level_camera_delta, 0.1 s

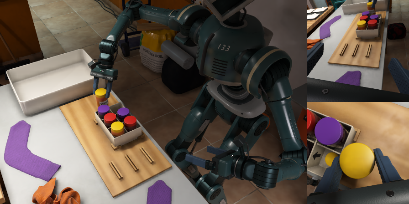R -234 871 1075, -18 89 -41, -92 -1 39, 53. L 148 757 632, -74 29 60, 66 41 63, 110. Base. Camera 993, 0 65 76, 100 0 0

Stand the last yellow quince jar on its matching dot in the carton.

R511451494500493500489 L500500500 B500500500
